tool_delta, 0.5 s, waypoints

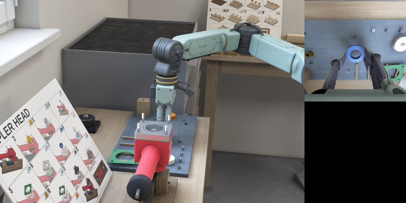R 53 583 1357, 0 100 0, -15 0 -99, 49. Base. Camera 628, 1 34 94, 100 -3 0

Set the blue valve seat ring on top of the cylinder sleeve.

R502653361500500500491 B500500500
